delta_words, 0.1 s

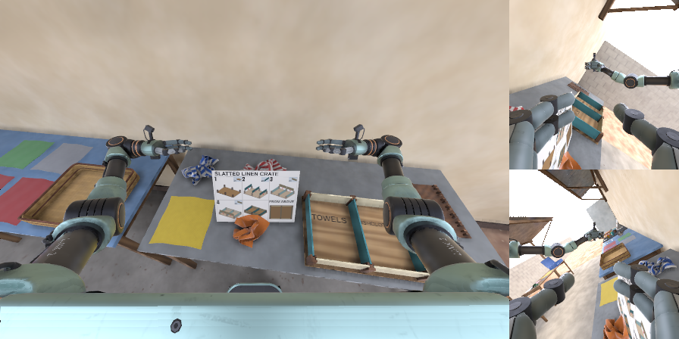R 257 449 452, -100 0 0, 0 50 87, 46, tips 0 -32 145, 12 31 146, -12 31 146. L -261 450 451, 100 0 1, 0 -50 -87, 46, tips 0 32 145, 12 -31 146, -12 -31 146. Base. Head 0 52. Camera 906, 0 79 61, 100 0 0

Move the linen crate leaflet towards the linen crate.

R down 3 open 1t500500500i500500500m500500500 L down 3 open 1t500500500i500499500m500499500
